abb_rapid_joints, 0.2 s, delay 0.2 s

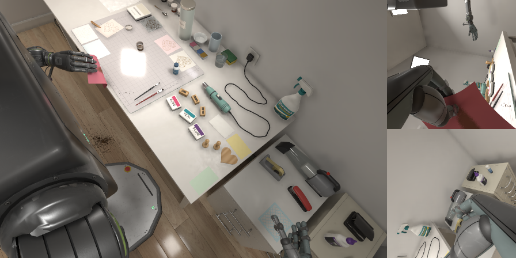R joints -25 62 107 -94 11 -105, 492 -541 1060, 64 75 -20, 63 -65 -43, 114, tips 18 -13 147, 25 124 148, 5 125 149, -15 125 145, -33 123 122. L joints -32 42 83 -22 69 10, 297 474 912, 86 -29 -42, -5 77 -64, 0, tips 18 -49 146, 25 -65 148, 5 -64 148, -15 -61 145, -33 -64 130. Torso joints 907. Camera 172 -311 1752, 35 27 -90, 78 -61 12
T_ROB_R: MoveAbsJ [-24.7,62.2,106.6,-94.0,10.6,-105.0], vmax, fine, tool0;
T_ROB_R: g_MoveTo 114.2;
T_ROB_R: Set_thumb [17.8,-12.6,147.0];
T_ROB_R: Set_index [25.1,124.1,148.4];
T_ROB_R: Set_middle [4.7,124.6,149.1];
T_ROB_R: Set_ring [-14.9,125.1,144.7];
T_ROB_R: Set_little [-33.4,123.0,122.4];
T_ROB_L: MoveAbsJ [-32.2,41.9,82.6,-21.6,68.6,9.8], vmax, fine, tool0;
T_ROB_L: g_MoveTo 0.0;
T_ROB_L: Set_thumb [18.1,-49.0,146.2];
T_ROB_L: Set_index [24.5,-64.8,148.4];
T_ROB_L: Set_middle [5.1,-64.0,148.3];
T_ROB_L: Set_ring [-14.9,-60.9,145.0];
T_ROB_L: Set_little [-32.7,-64.0,129.8];
Set_torso [906.5];

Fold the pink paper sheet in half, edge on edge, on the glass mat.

T_ROB_L: MoveAbsJ [-40.0,45.7,98.5,-16.4,54.2,26.4], vmax, fine, tool0;
T_ROB_L: Set_thumb [18.9,-51.6,145.4];
T_ROB_L: Set_index [24.2,-63.0,148.0];
T_ROB_L: Set_middle [5.4,-64.1,148.1];
T_ROB_L: Set_ring [-14.9,-60.8,145.0];
